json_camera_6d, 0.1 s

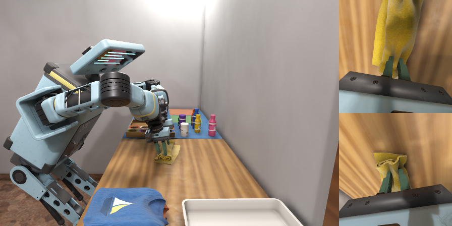R -33 191 1083, 21 93 30, -97 16 18, 19. L -19 161 1226, 18 98 7, -97 17 16, 14. Base. Camera 455, 2 -98 -22
{"right": {"position": [-0.033, 0.191, 1.083], "rotation": [-0.120, 0.331, -0.936, -0.970, 0.161, 0.181], "gripper": 0.019}, "left": {"position": [-0.019, 0.161, 1.226], "rotation": [-0.149, 0.100, -0.984, -0.972, 0.167, 0.164], "gripper": 0.014}, "base": [0.000, 0.000, 0.000]}

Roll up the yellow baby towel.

{"right": {"position": [-0.035, 0.192, 1.082], "rotation": [-0.121, 0.330, -0.936, -0.971, 0.158, 0.181], "gripper": 0.009}, "left": {"position": [-0.020, 0.162, 1.226], "rotation": [-0.148, 0.100, -0.984, -0.973, 0.165, 0.163], "gripper": 0.007}, "base": [0.000, 0.000, 0.000]}
